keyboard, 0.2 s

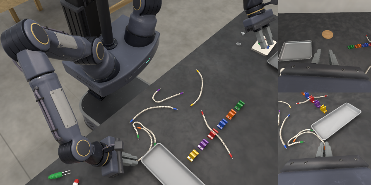R -26 758 248, 67 73 11, 16 0 -99, 5. L 495 645 674, 40 65 -65, -85 0 -52, 27. Camera 793, -1 82 57, 100 1 0

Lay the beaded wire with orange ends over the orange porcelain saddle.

R> a2 r44 e1 x5
